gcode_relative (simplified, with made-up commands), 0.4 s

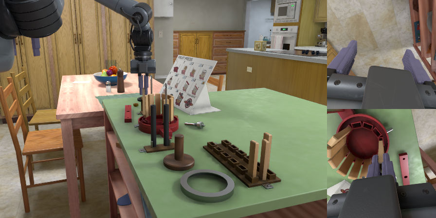R 436 -404 152, -1 0 -100, -25 97 0, 8. L 387 63 298, 0 0 -100, 0 -100 0, 94. Base. Camera -613 -698 380, 94 19 -27, 20 -98 0

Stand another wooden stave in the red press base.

T1 G91 G1 X-0.8 Y-0.1 Z-5.0 A0.0 B0.0 C0.0 S0.4
